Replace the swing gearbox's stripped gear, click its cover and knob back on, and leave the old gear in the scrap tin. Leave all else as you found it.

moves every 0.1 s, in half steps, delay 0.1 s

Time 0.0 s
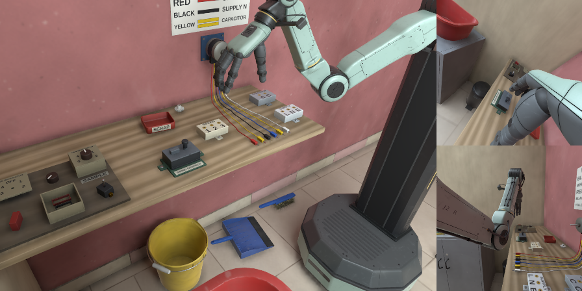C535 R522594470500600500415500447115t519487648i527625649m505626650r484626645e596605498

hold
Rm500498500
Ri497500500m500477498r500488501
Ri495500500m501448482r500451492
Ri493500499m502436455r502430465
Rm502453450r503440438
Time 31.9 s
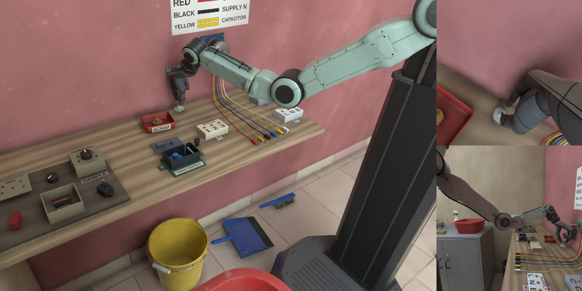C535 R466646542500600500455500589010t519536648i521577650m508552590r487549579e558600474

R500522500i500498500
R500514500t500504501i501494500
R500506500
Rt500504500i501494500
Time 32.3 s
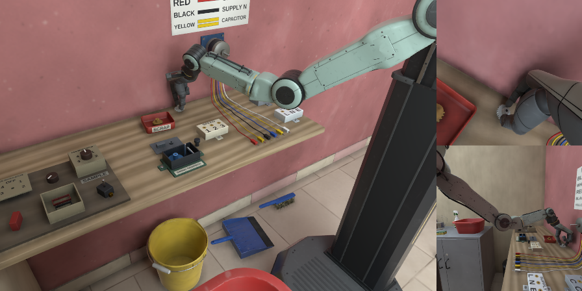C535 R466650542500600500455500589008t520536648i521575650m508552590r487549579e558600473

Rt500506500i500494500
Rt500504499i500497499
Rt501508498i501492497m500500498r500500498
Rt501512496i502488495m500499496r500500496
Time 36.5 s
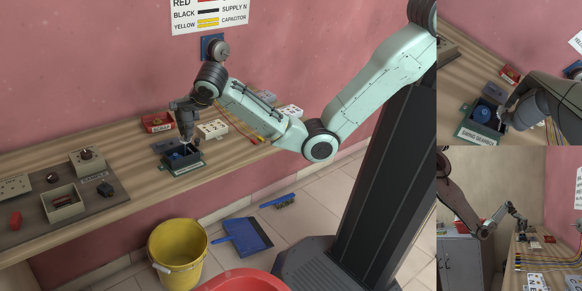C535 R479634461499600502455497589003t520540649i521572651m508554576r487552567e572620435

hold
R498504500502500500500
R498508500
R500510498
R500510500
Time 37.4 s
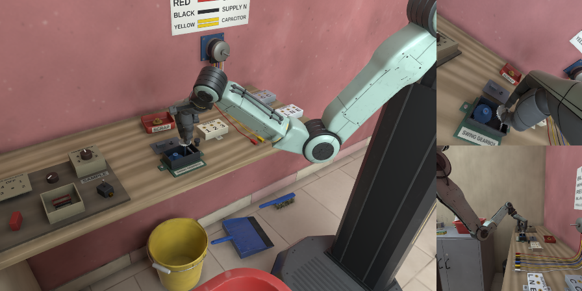C535 R478636461499600503455497589003t520541649i521572651m508554576r487552567e573620434

R500516500
R500532500
R502540500
R500542500
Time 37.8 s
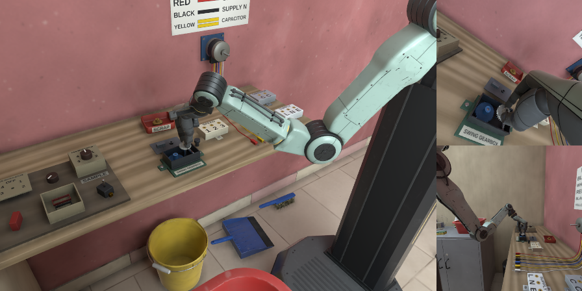C535 R478640461499600503455497589003t520541649i521572651m508554576r487552567e574621434

R500536500
R500524500
R502512498t501509497i502490497m500500502r500499503
R500506498t500502499i500498499m500499509r500497507
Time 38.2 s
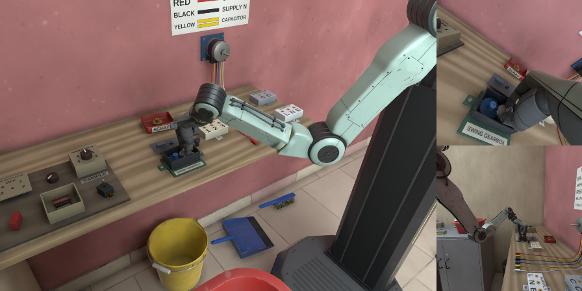C535 R479647461499600503455497589003t520541649i521572651m508554576r487552567e577622434

R500502500t500497500i500502500m500499507r500498508
Rt500496500i500503499m499499510r500499507
Rt500496500r500499506
R500496500
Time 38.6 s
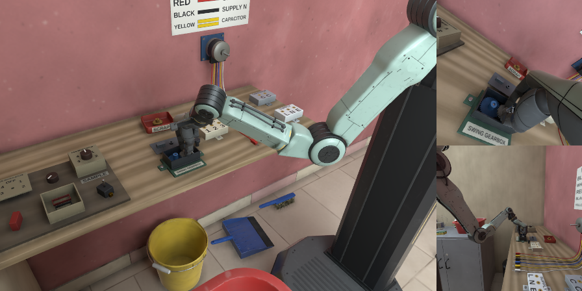C535 R478648461499600503455497589004t519540648i521573650m508552587r487549576e577623434

R500482500t500496501i499503501
R500464500t500494501i499505501r500500501
R491446507t500496500m500500501
R478438519t500499500i500502500
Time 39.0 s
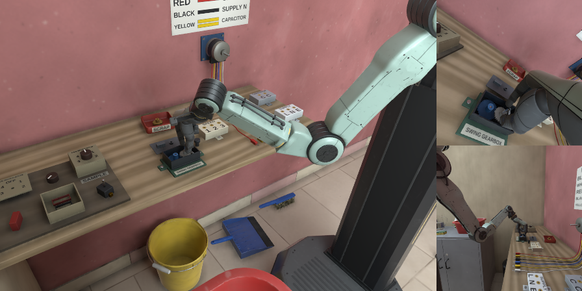C535 R478642461499600503455497589011t519535649i521577650m508552589r487548580e576622434

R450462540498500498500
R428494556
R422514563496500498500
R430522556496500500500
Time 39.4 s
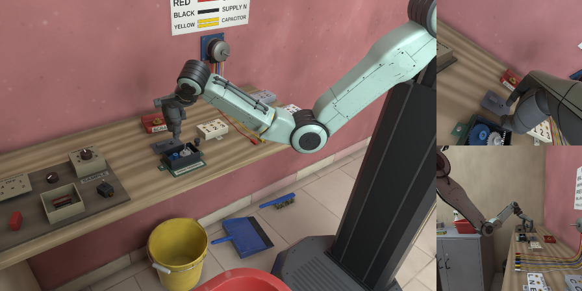C535 R466636470500600502455499589012t519535649i521578650m508552590r487548580e564615438

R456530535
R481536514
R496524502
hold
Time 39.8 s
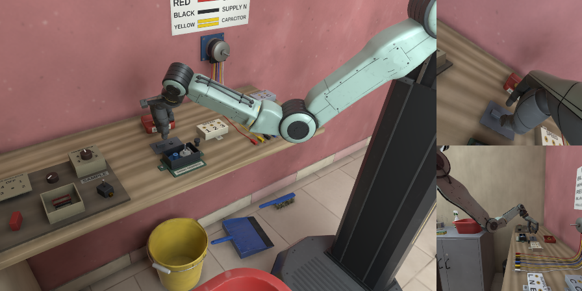C535 R458643477501600500455500589012t519535649i521578650m508552590r487548580e557609442

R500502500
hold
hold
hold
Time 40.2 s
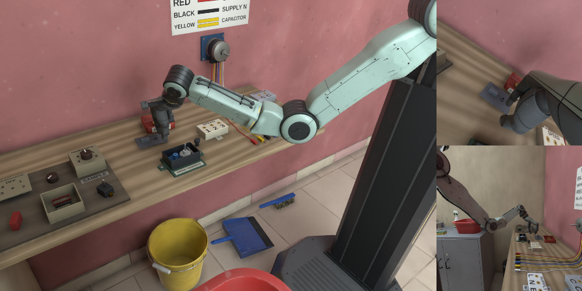C535 R458643477500600500455500589012t519535649i521578650m508552590r487548580e558610442

R487488506
R470480515
R454486523500506500500
R445498526500514500500
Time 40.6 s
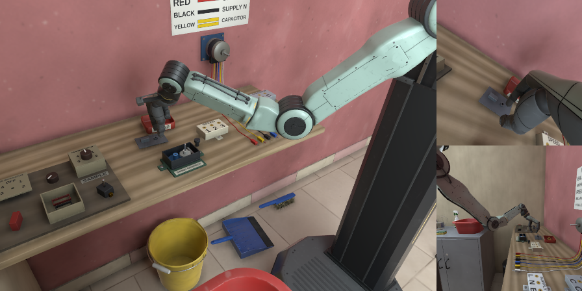C535 R454641479500600500455500589012t519535649i521578650m508552590r487548580e555607443

R448506522500516500500
R462514516500516500500
R479512510500510502500
R492504503500504502500
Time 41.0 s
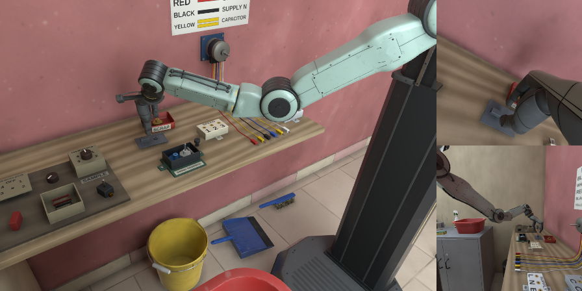C535 R444643484501600500466500594012t519535649i521578650m508552590r487548580e543594445

hold
hold
R502512500
R502524500
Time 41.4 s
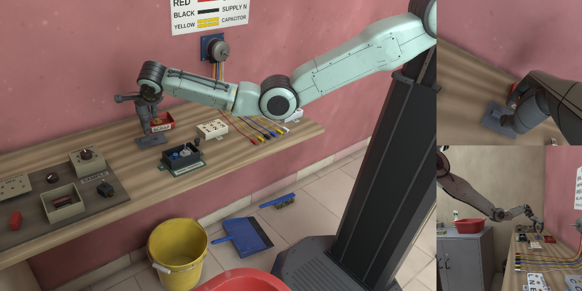C535 R443643484500600500467500594012t519535649i521578650m508552590r487548580e542593446

R502528500
R500526500
R500524500
R500520500t500503500i500498500
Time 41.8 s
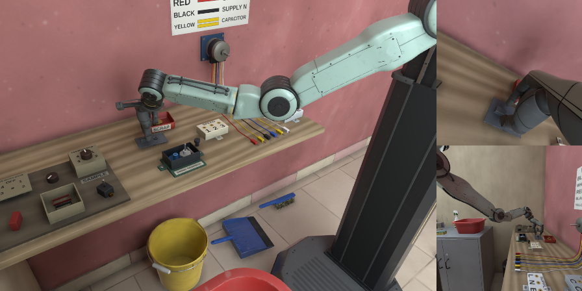C535 R443650484500600500467500594012t519535649i521578650m508552590r487548580e543594446

R500512500t500506500i500495500
R500506500t500506500i500495500
Rt500505500i500494500
Rt500505500i501494500
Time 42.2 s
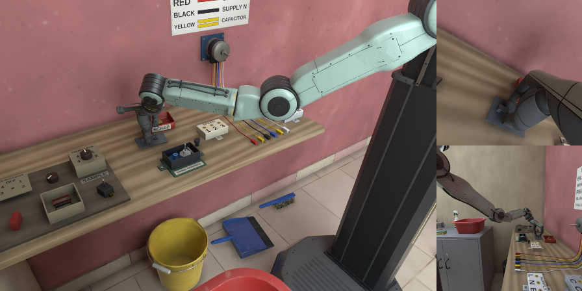C535 R443652484500600500467500594004t520540649i521573650m508552590r487548580e543594446

Rt500505500i501494500
Rt500504498i501496498m500500499
Rt501510496i502490496m500500497r500500497
R500498500t502516494i503484494m500499496r500500496
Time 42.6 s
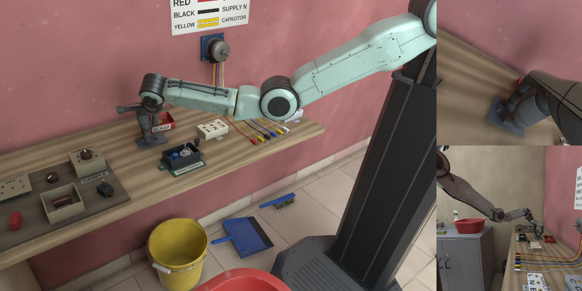C535 R443652484500600500467500594001t520541649i522571651m508552589r487548580e543594446

R500482500t501517494m500500496
R502466500i502484494m500500496r500500496
R502460500t502516495m500500496
R500464500m500500496r500500497
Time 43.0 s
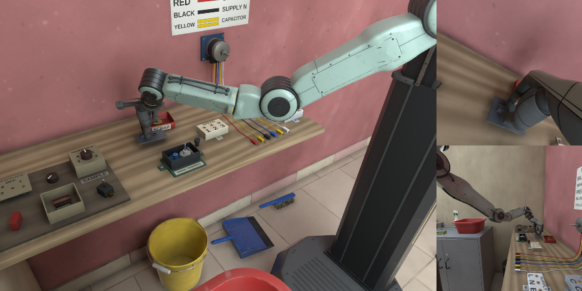C535 R444647484500600500467500594000t519543648i522570650m508552584r487548574e543594446

R500478498m500500496r500501497
R500492498
Rm500500496r500501497
hold
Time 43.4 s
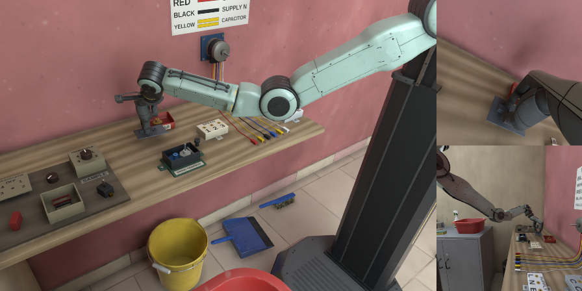C535 R443643484500600500467500594000t519543648i522570650m508552580r487549571e543594445

R500498500m500501497r500501497
R500484500
R504468498
R518458482502498500500m500501499r500502499
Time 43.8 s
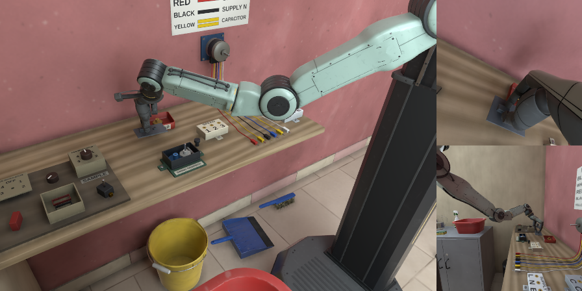C535 R444641484500600500467500594000t519543648i522570650m508553577r487550568e543593446

R536456464502496500500
R555472448502494502500
R565490436502492502500
R571502432504490500500
